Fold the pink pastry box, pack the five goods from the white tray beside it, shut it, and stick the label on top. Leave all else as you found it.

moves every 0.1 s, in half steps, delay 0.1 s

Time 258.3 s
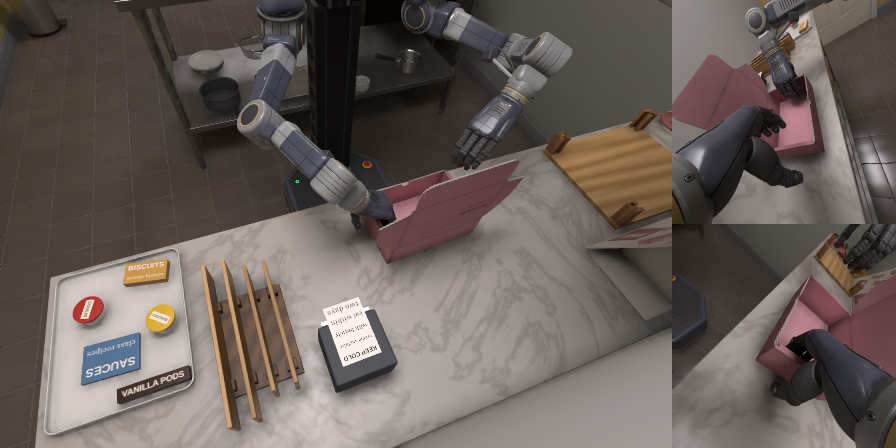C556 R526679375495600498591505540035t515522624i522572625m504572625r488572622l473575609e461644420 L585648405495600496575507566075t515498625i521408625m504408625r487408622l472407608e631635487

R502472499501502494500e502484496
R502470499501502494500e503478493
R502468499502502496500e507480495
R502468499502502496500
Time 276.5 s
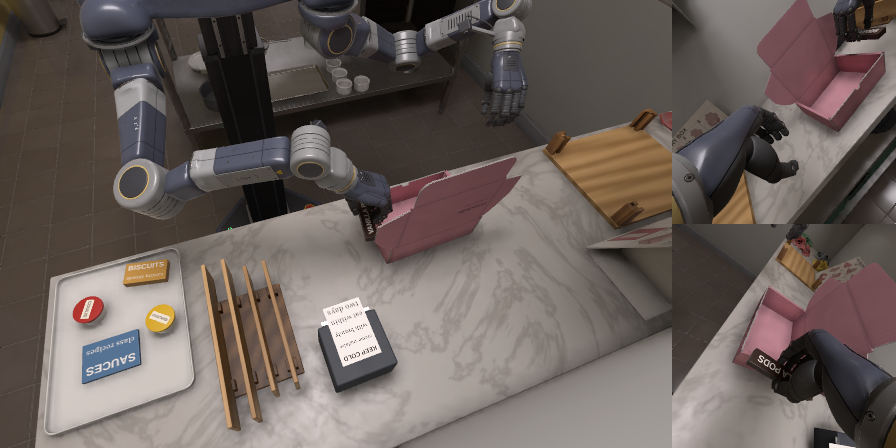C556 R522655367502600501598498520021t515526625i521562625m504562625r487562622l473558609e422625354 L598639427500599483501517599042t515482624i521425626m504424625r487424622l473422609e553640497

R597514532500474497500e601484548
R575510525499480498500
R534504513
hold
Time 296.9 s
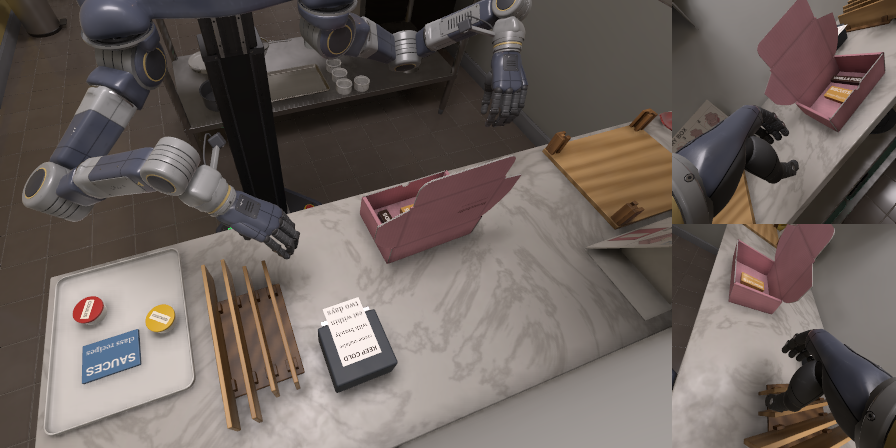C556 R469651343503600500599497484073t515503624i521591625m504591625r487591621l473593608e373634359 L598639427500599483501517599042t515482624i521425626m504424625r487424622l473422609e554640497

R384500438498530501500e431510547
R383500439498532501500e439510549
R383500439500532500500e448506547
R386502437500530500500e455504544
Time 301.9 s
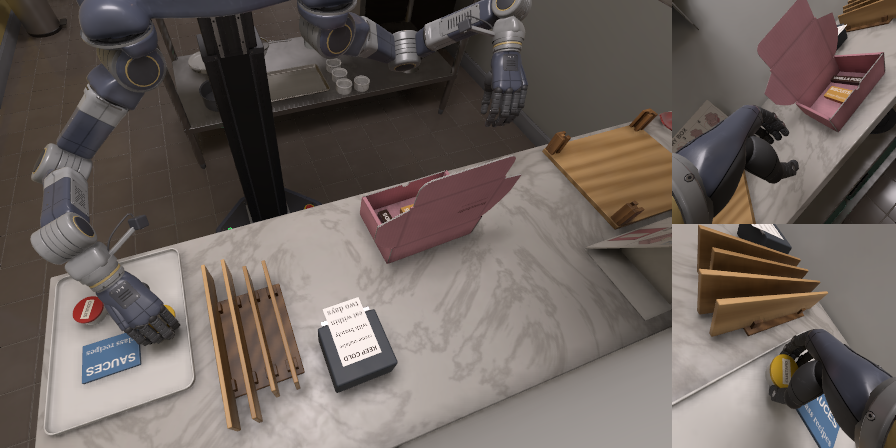C556 R418679313502600498577497436046t515517624i521577625m504578625r488572621l472574609e352651388 L598639427500599483501517599042t515482624i521425626m504424625r487424622l473422609e553640497

Rt500516498i500489499m500492499r500499500l500499500
hold
hold
Rr500499500
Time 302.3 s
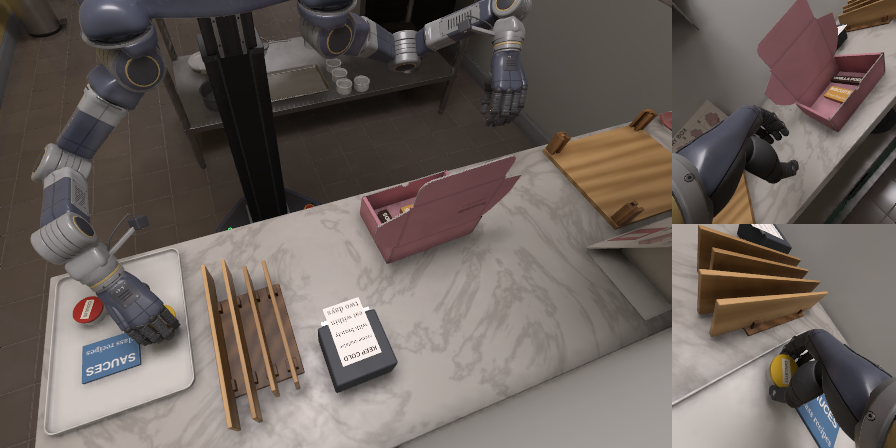C556 R418678313502600498577497436045t515517624i521576626m504577626r488572622l472573609e352651388 L598639427500599483501517599042t515482624i521425626m504424625r487424622l473422609e553640497

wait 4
R498492501
R500464503
R501430504e486462473
R504406509e483448466
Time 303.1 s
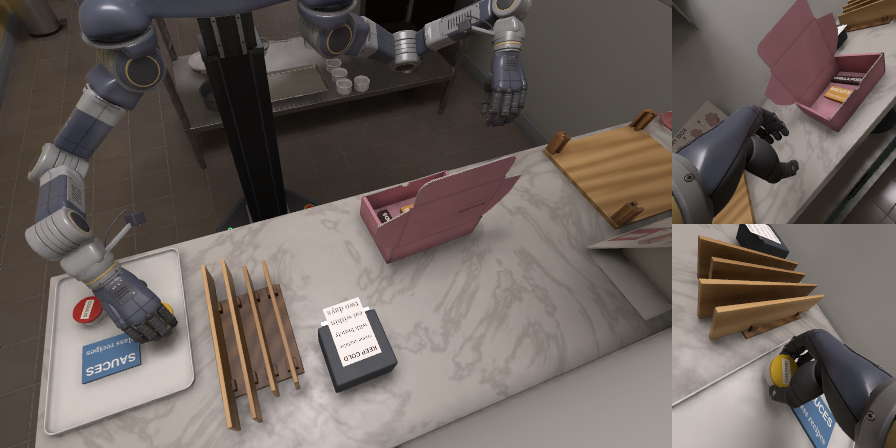C556 R418675313502600498577497436045t515517624i521576626m504577626r488571622l472573609e352650387 L598639427500599483501517599042t515482624i521425626m504424625r487424622l473422609e553640497

R516394518
R543410536
R573436551500498500500
R596466559e528476453
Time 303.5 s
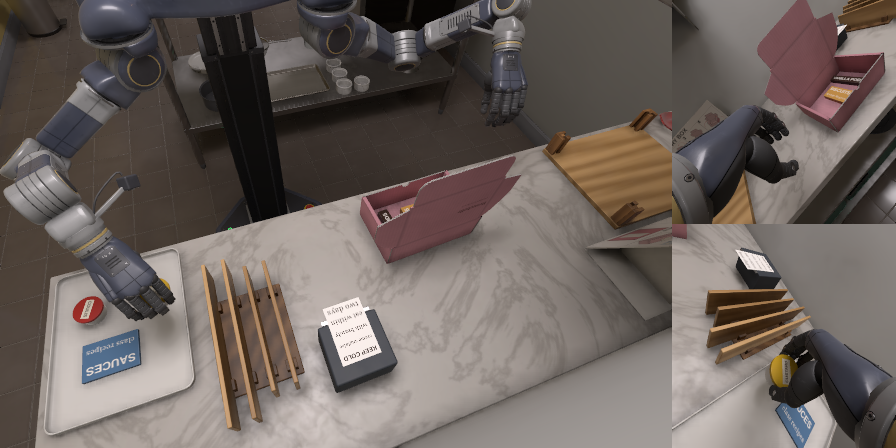C556 R423655317502600498577497436045t515517624i521576626m504577626r487571622l472573609e350640380 L598639427500599483501517599042t515482624i521425626m504424625r487424622l473422609e554640497

R607488561500498500500e541482451
R610498561e553488447
R610500564502498499500e565488446
R610500564e574486445
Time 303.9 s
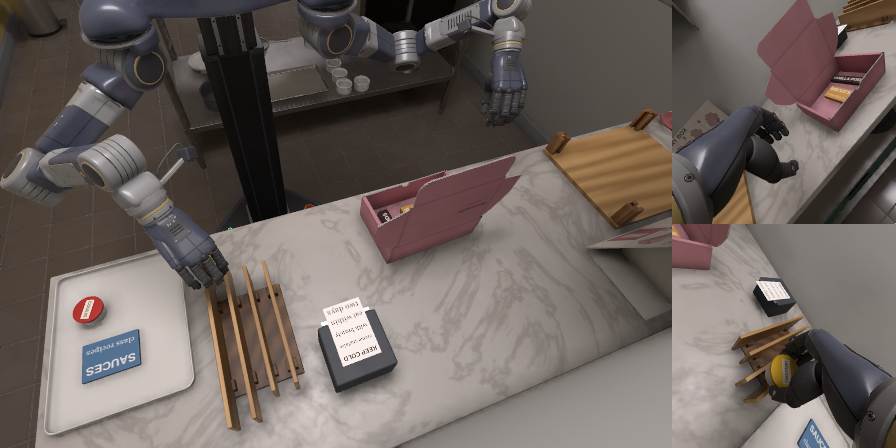C556 R449651332502600498578497437045t515517624i521576626m504577626r487571622l472573609e358636369 L598639427500599483501517599042t515482624i521425626m504424625r487424622l473422609e554640497

R611498563500498500500e588484444
R611498563e596484449
R610498564499498498500e603484458
R609500562e610482468
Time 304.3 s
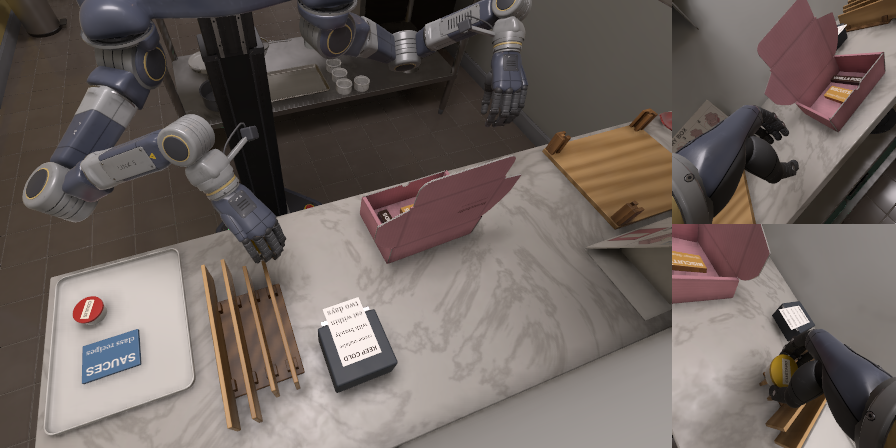C556 R474651345501600499579498438045t515517624i521576626m504577626r487571622l472573609e377632357 L598639427500599483501517599042t515482624i521425626m504424625r487424622l473422609e553640497

R607500561500498500500e613480476
R607500556t502517497i499490498m501492498e613480486
R606500552499498498500e612482499
R604502549e606484508
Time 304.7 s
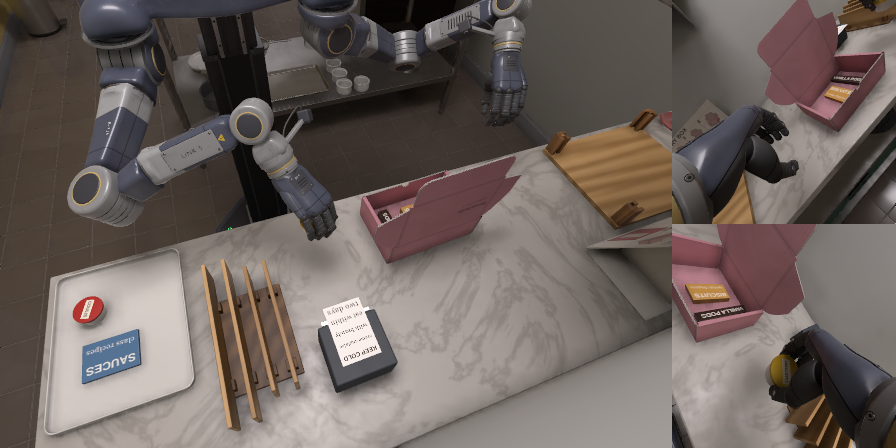C556 R498651358501600499579498439045t515517624i521576625m504577626r487571622l472573609e402628351 L598639427500599483501517599042t515482624i521425626m504424625r487424622l473422609e553640497

R601504545500498497500e603484517
R600504544e599484525
R600504539e597482532
R600506539e594482539
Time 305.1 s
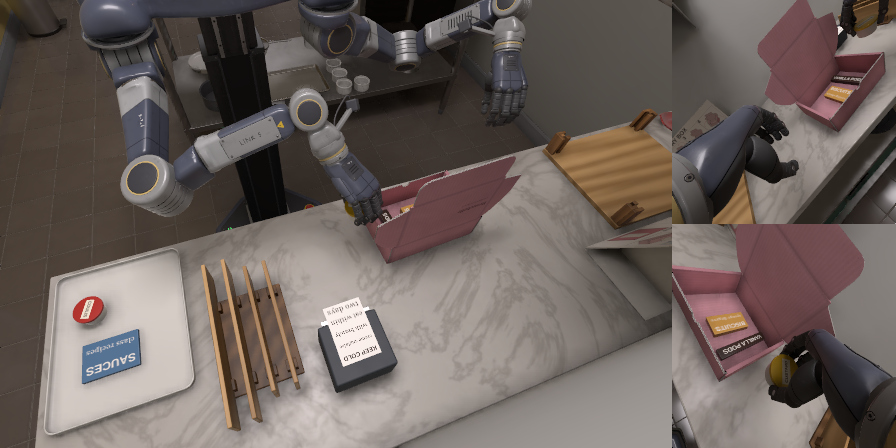C556 R521652368502600499580498440045t516517624i521576625m504577625r488571622l472573609e425624355 L598639427500599483501517599042t515482624i521425626m504424625r487424622l473422609e553640497

R600506539499498498500e590484546
R601504538e590482556
R600504537e588480565
R598504538e588478575
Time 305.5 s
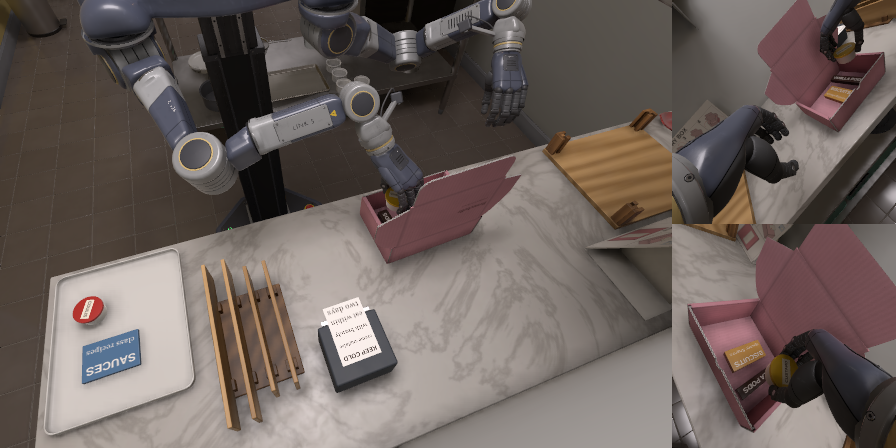C556 R544654376501600499580498441045t516517624i521576625m504577625r488571622l472573609e446620365 L598639427500599483501517599042t515482624i521425626m504424625r487424622l473422609e553640497

R598504538t500517497m500493498e579474583
R588502533
R574502528
R561502523
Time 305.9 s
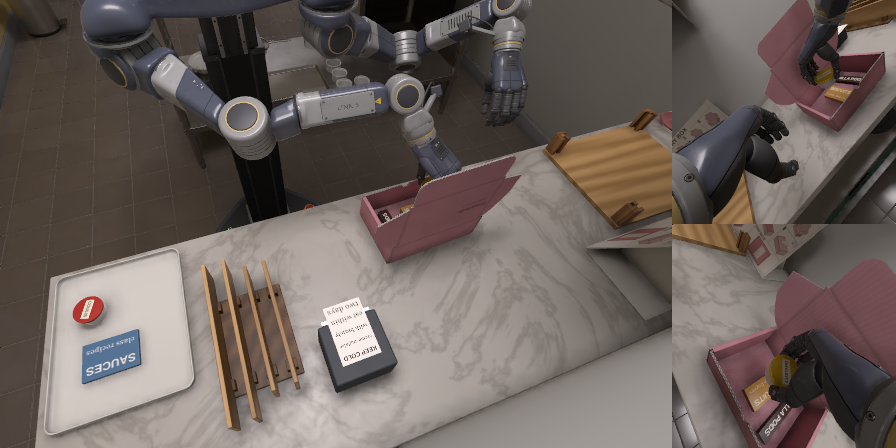C556 R565655384501600499580498441045t516517624i521576625m504577625r488571622l472573609e463614383 L598639427500599483501517599042t515482624i521425626m504424625r487424622l473422609e553640497

R534500513
hold
hold
hold
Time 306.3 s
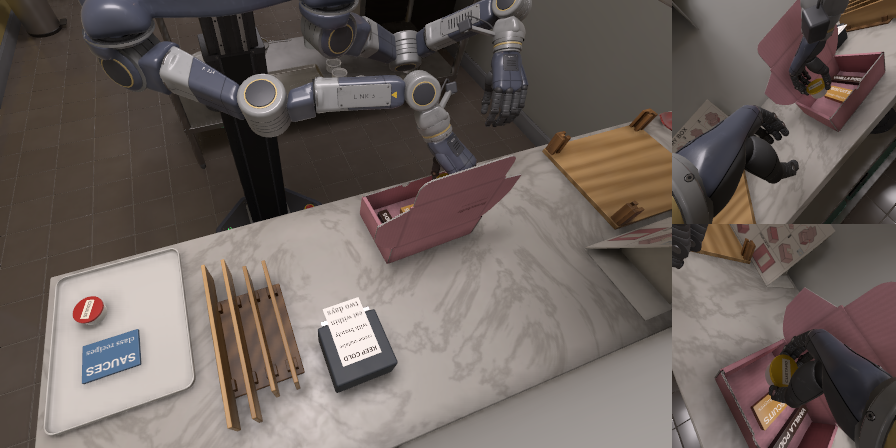C556 R571655387502600499580498441045t516517624i521576625m504577625r488571622l472573609e470611395 L598639427500599483501517599042t515482624i521425626m504424625r487424622l473422609e553640497

hold
hold
hold
R494498502
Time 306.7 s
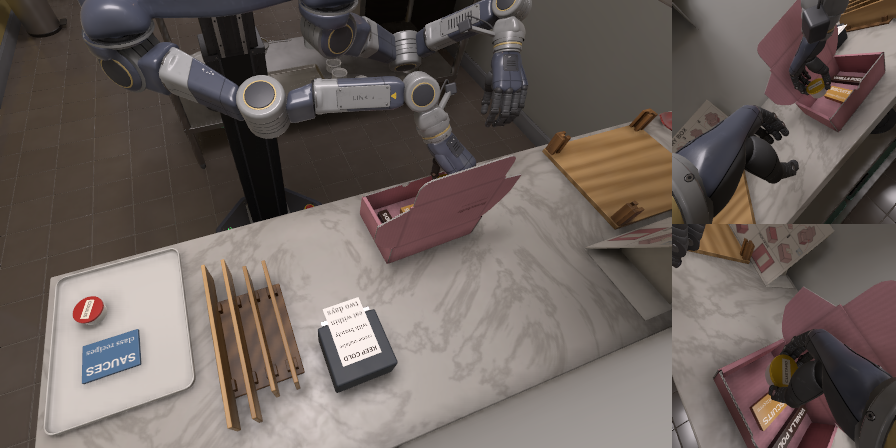C556 R571655386502600499580497441045t516517624i521576625m504577625r488571622l472573609e470611395 L598639427500599483501517599042t515482624i521425626m504424625r487424622l473422609e553640497

hold
hold
hold
R496504501t499517497
R497530500
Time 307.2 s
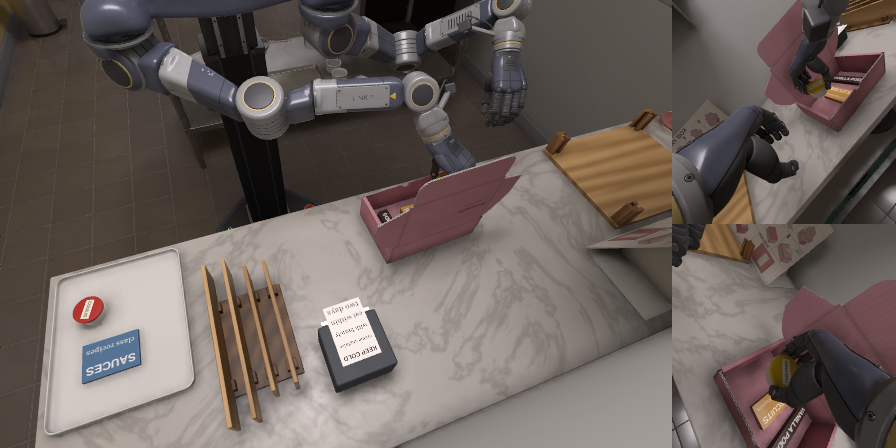C556 R571656386502600499580497441045t516517624i521576625m504577625r488571622l472573609e469611394 L598639427500599483501517599042t515482624i521425626m504424625r487424622l473422609e553640497

R499558498
R500568500500498500500
R500564500
R498554501
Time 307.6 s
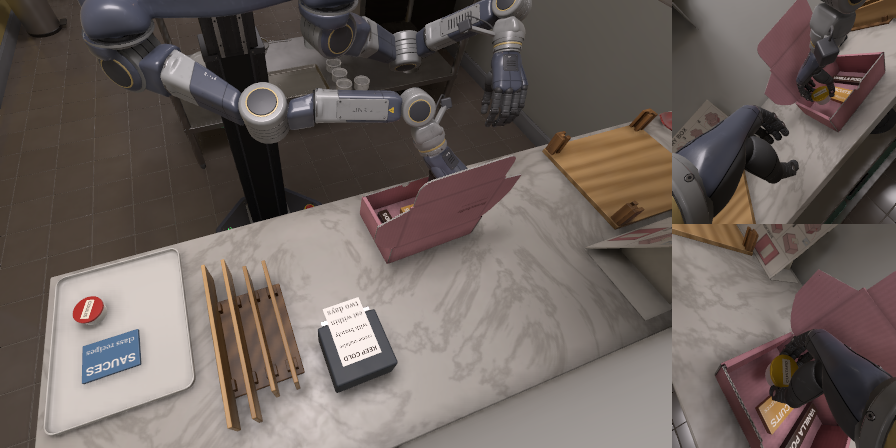C556 R571666386502600499581498441045t514517624i521576625m504577625r487571622l472573609e469616396 L598639427500599483501517599042t515482624i521425626m504424625r487424622l473422609e553640497

R496546501
R497536502
R496524501
R496510501
